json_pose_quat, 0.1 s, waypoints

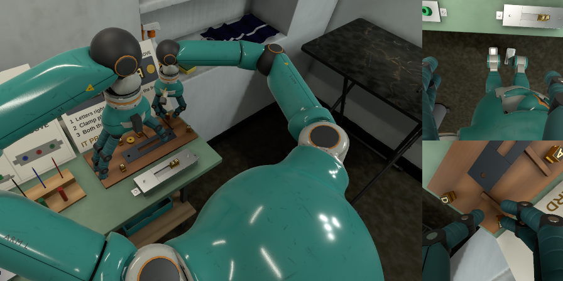R 561 -126 833, -1 1 -100, 72 70 1, 19, tips 0 -19 146, 12 18 147, -12 17 146. L 329 123 1051, 0 0 -100, 0 -100 0, 126, tips 0 75 145, 12 -74 147, -12 -74 147. Base. Camera -25 274 1540, 44 -47 -76, -64 -76 10
{"right": {"position": [0.561, -0.126, 0.833], "rotation": [0.006, -0.389, -0.921, -0.006], "gripper": 0.019, "thumb": [0.000, -0.019, 0.146], "index": [0.012, 0.018, 0.147], "middle": [-0.012, 0.017, 0.146]}, "left": {"position": [0.329, 0.123, 1.051], "rotation": [0.000, 1.000, 0.001, 0.000], "gripper": 0.126, "thumb": [0.000, 0.075, 0.145], "index": [0.012, -0.074, 0.147], "middle": [-0.012, -0.074, 0.147]}, "base": [0.000, 0.000, 0.000]}

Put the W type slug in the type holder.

{"right": {"position": [0.581, -0.139, 0.830], "rotation": [0.003, -0.483, -0.876, -0.003], "gripper": 0.020}}
